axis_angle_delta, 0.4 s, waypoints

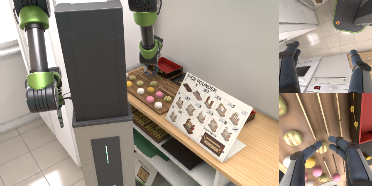R 546 -353 79, 5 -17 -98, 31 -93 17, 16, tips 0 -17 145, 12 16 146, -12 16 146. L 146 224 124, 25 1 -97, -97 -5 -25, 126, tips 0 75 145, 12 -74 147, -12 -74 147. Base. Camera -1011 -32 987, 82 -12 -56, -16 -99 -2

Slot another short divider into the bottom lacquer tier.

right position: 3.3 4.5 -2.0; rotation: 0.08 0.01 1.00 9.9; gripper: 1.6; thumb: 0.0 0.0 0.0; index: 0.0 0.0 0.0; middle: 0.0 0.0 0.0
left position: 0.0 0.0 0.0
base: 0.0 0.0 0.0
